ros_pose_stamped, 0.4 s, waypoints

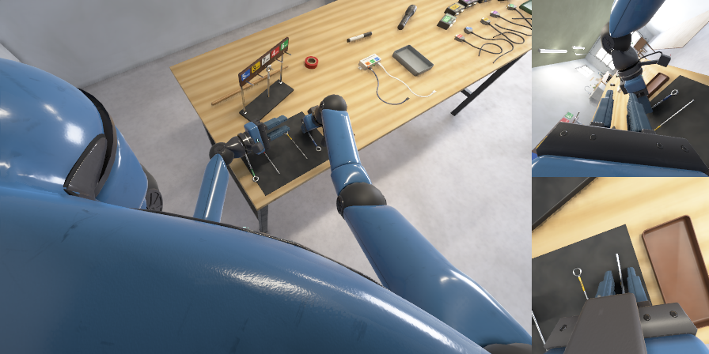R 656 107 22, 26 29 -92, 74 -67 0, 27. L 535 170 153, 82 -57 1, -28 -42 -87, 27. Camera 85 25 772, 37 17 -91, 42 -91 0
right_pose: {position: {x: 0.6555, y: 0.1074, z: 0.0220}, orientation: {x: -0.897, y: -0.395, z: -0.183, w: 0.080}}
right_gripper: {position: 0.0265}
left_pose: {position: {x: 0.5346, y: 0.1703, z: 0.1529}, orientation: {x: -0.475, y: 0.517, z: -0.695, w: 0.156}}
left_gripper: {position: 0.0265}

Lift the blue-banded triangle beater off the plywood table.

right_pose: {position: {x: 0.6550, y: 0.1071, z: 0.0156}, orientation: {x: -0.896, y: -0.395, z: -0.184, w: 0.080}}
left_pose: {position: {x: 0.5345, y: 0.1703, z: 0.1529}, orientation: {x: -0.475, y: 0.517, z: -0.695, w: 0.156}}
